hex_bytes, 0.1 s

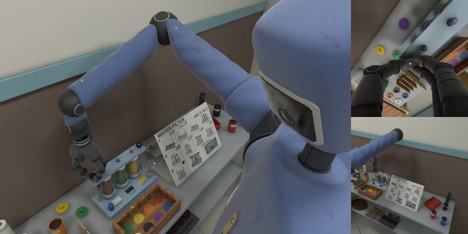R -339 758 637, 0 100 0, 100 0 0, 17, tips 0 -21 176, 15 18 177, -15 19 177. Base. Camera 1822, 1 58 81, 100 -2 0

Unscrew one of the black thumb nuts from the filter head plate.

8008008007F97FF5A4FBC800800800800800800800800800800800800
